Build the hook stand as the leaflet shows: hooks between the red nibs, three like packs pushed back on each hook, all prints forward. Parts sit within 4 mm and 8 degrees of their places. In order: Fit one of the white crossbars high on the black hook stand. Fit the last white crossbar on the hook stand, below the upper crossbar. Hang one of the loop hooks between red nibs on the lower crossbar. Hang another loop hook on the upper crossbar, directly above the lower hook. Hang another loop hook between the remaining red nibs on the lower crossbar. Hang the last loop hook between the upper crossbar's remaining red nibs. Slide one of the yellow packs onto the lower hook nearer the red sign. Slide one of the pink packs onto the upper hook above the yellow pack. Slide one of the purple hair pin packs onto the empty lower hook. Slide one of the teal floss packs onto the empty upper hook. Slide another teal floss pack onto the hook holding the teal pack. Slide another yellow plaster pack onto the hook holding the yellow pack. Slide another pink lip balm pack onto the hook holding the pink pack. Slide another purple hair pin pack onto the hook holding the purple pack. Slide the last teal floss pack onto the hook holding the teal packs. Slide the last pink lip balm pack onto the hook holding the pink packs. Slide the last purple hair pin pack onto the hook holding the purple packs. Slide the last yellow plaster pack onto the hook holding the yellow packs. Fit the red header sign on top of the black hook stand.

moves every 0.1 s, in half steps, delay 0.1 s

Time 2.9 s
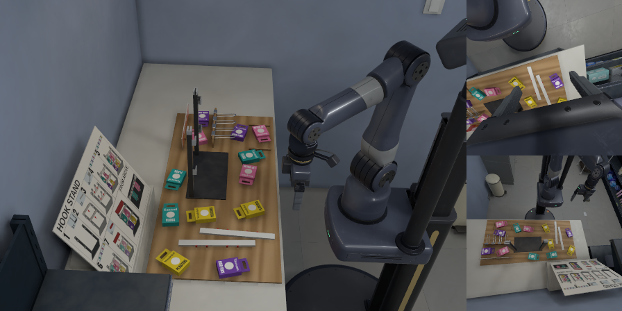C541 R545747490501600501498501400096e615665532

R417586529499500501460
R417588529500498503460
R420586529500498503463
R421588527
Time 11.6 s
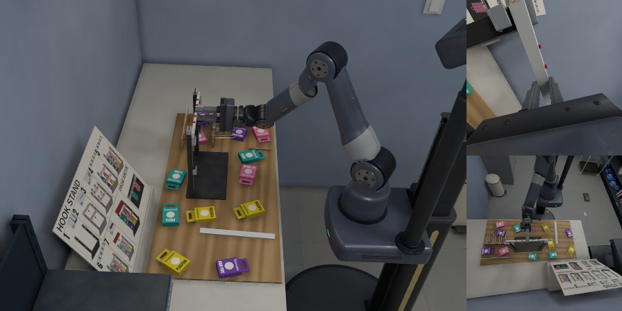C541 R472752590400500504500400501021e570681561

R499504501
R499508501
R499510501503500500500
R500510500
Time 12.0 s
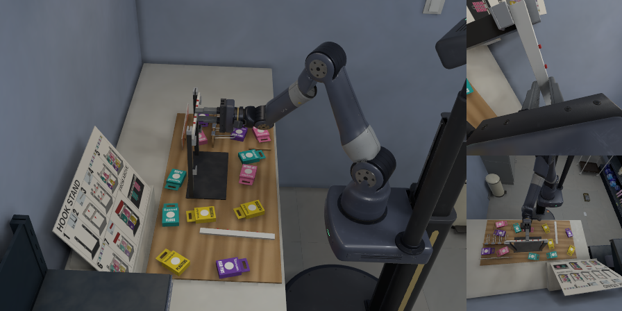C541 R472753590400501504500400501021e569682562

R500510500
R499510499
R499508499
R499510499
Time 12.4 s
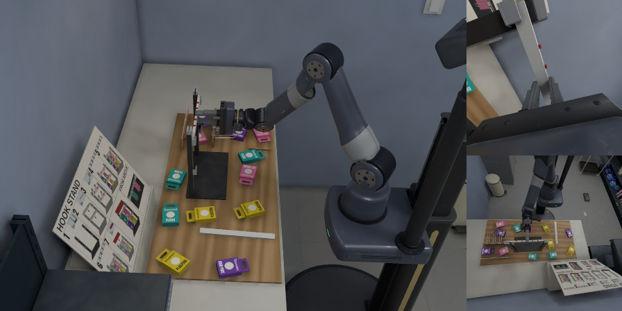C541 R472756591400500504500400500021e568683563

R500508500500500500513
R500504500
hold
hold
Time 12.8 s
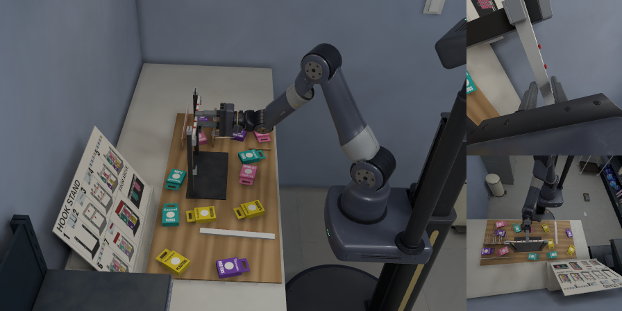C541 R472757590400500504500400500034e567684563

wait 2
R510500498
R523500497501500499503
R545502490506494494500
R565510476511488488500
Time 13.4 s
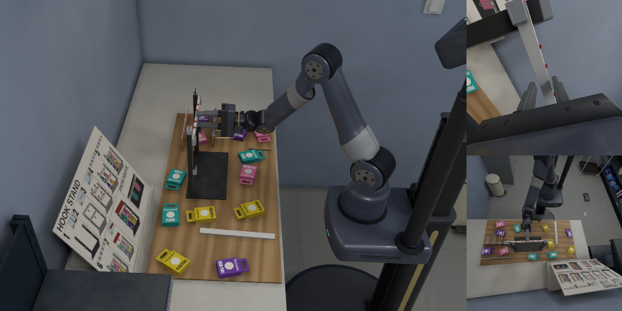C541 R474757590400501504499400500034e568683563

R569530442521478475500
R564548409532466464500
R555558393539460457500
R546562394541458454500
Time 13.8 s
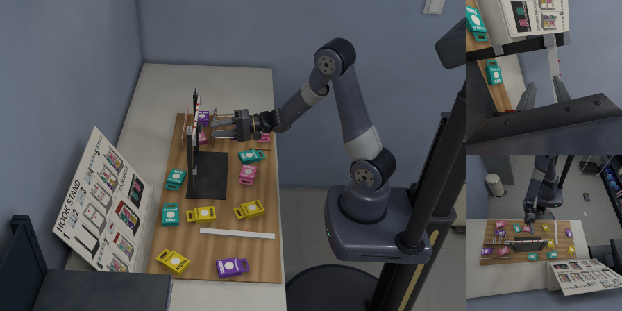C541 R488763578402519489483403483037e577677560

R539562396541456451500
R535560403540456452500
R532560409540456452500
R531558419539458454500
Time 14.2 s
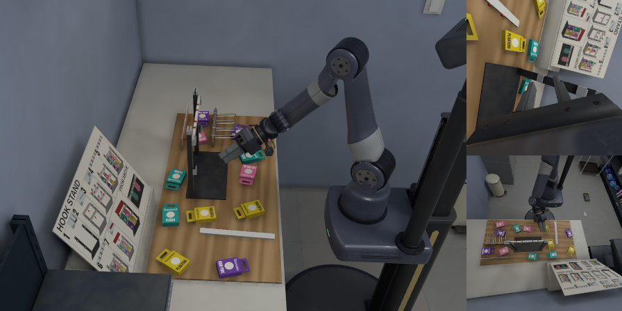C541 R497777556422556472464423447037e582672550

R527552429536462460500
R524548434532466464500
R524548437529468464500
R523550439530468465500
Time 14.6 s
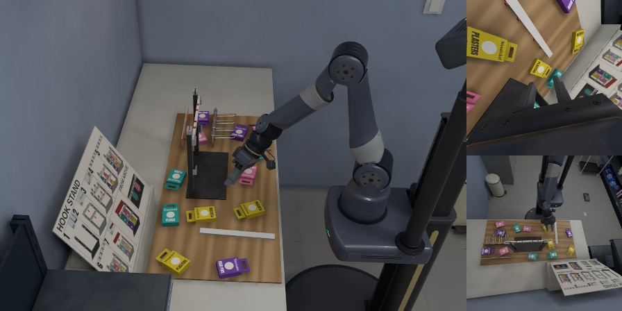C541 R503789539452583472464453419037e580671541

R524562432533466462500
R525570427536464460500
R523574436533468462500
R517568453525474471500
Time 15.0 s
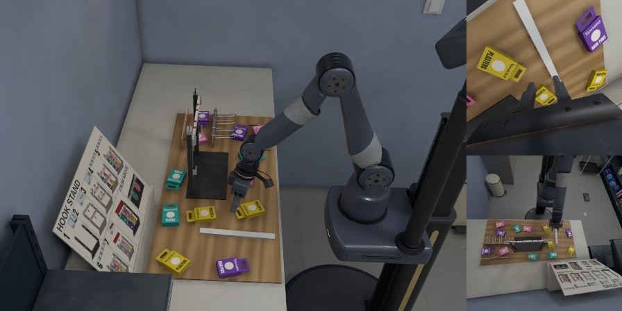C541 R508802524484598487479484404037e568676532

R511552471517482480500
R505534489508490488500
R504516498504496496500
hold
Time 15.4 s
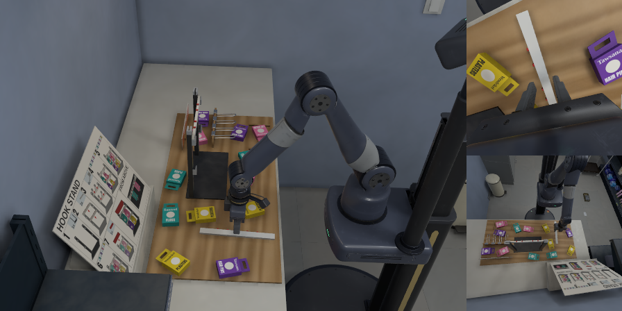C541 R510814517501600500492500400037e557684524

hold
hold
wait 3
R500498503
hold
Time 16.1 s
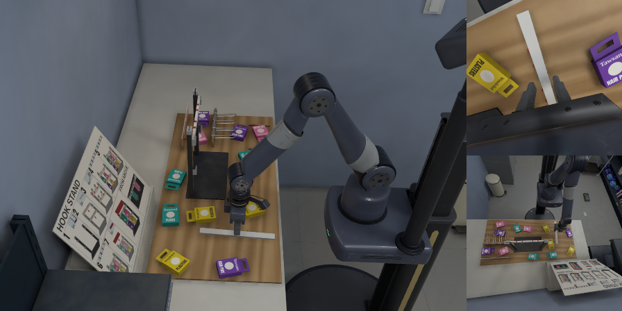C541 R511814517501600501492501400037e556685523

hold
hold
R503512503499500501500
R503524503
R501530501
